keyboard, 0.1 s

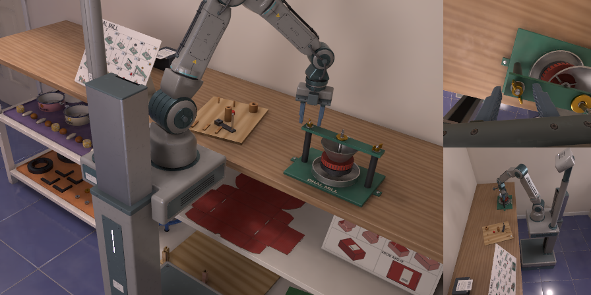R 320 757 1383, 0 100 -1, 96 0 -28, 48. Base. Camera 929, 2 53 85, 100 -4 0

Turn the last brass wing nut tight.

> x27
